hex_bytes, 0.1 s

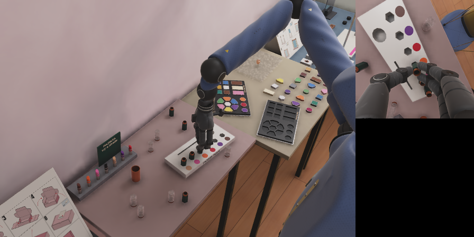R 144 1136 1136, -1 100 -4, 27 -3 -96, 9, tips 0 -15 176, 15 15 178, -15 17 178. Camera 1211, 3 66 75, 100 -4 0

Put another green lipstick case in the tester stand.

8067F380F7E980F81EFFF800800800800800800800800800
